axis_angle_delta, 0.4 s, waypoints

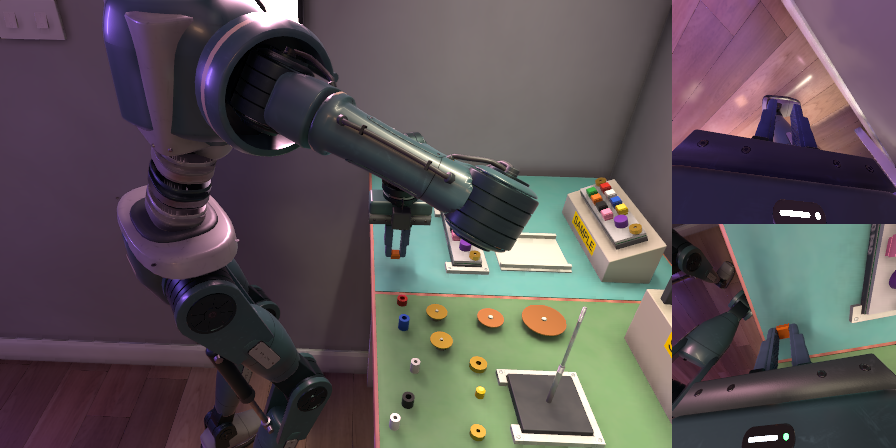R 292 -221 843, 0 0 -100, 83 -56 0, 16. L -7 320 404, -2 -1 -100, 100 1 -2, 21. Base. Camera -238 -822 1454, 45 69 -57, 84 -54 1

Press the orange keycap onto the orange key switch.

right position: 8.1 1.3 2.5; rotation: -0.57 -0.81 -0.11 2.5; gripper: 1.1
base: 0.0 0.0 0.0
